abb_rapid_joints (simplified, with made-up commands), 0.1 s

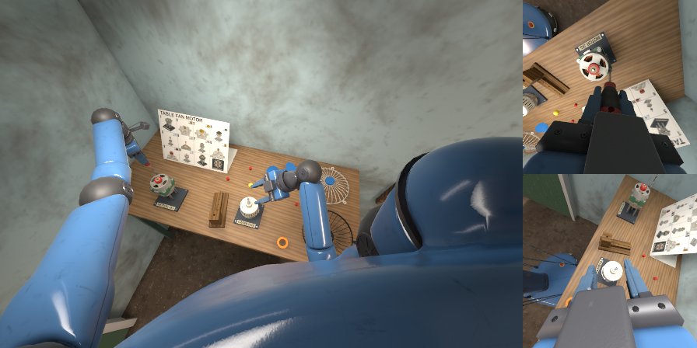R joints 10 -11 135 44 -105 -82, 393 -119 1126, 29 63 -72, 95 -9 30, 50. L joints 6 58 35 0 -90 102, 737 282 1101, 6 0 -100, 95 30 6, 31. Torso joints 840. Base. Camera 96 -24 1752, 50 -19 -84, -35 -94 0
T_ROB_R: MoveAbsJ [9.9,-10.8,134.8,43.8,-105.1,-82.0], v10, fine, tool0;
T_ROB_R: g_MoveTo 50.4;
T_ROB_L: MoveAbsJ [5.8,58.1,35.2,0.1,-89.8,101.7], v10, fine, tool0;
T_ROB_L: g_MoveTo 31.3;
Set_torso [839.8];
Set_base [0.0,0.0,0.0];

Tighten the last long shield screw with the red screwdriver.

T_ROB_L: MoveAbsJ [5.8,58.5,34.0,0.2,-89.1,123.5], v50, fine, tool0;
T_ROB_L: g_MoveTo 0.0;
Set_base [-0.2,0.0,0.0];
